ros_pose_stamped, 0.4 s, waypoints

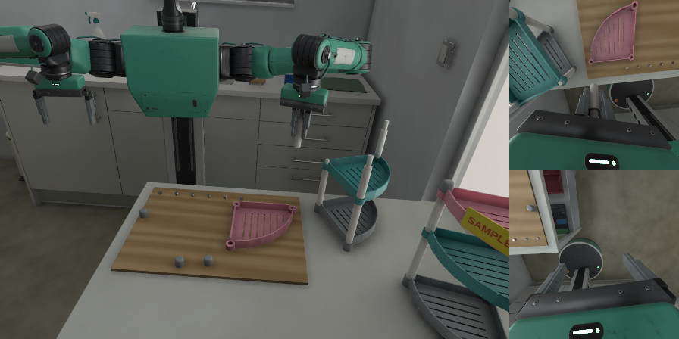R 434 -251 235, 0 0 -100, 0 -100 0, 110. L 542 373 253, 0 -1 -100, -41 -91 1, 17. Base. Camera 1355 165 631, -85 10 -52, 9 99 5
right_pose: {position: {x: 0.4335, y: -0.2508, z: 0.2349}, orientation: {x: -1.000, y: 0.000, z: 0.001, w: 0.000}}
right_gripper: {position: 0.1100}
left_pose: {position: {x: 0.5423, y: 0.3731, z: 0.2534}, orientation: {x: 0.978, y: -0.209, z: 0.003, w: 0.006}}
left_gripper: {position: 0.0170}
base: {forward: 0.0000, left: 0.0000, turn_left: 0.000}

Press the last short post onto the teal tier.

right_pose: {position: {x: 0.4335, y: -0.2507, z: 0.2349}, orientation: {x: -1.000, y: 0.000, z: 0.001, w: 0.000}}
left_pose: {position: {x: 0.5571, y: 0.4526, z: 0.2624}, orientation: {x: 0.971, y: -0.237, z: 0.005, w: 0.000}}
left_gripper: {position: 0.0000}
base: {forward: 0.0001, left: 0.0000, turn_left: 0.000}
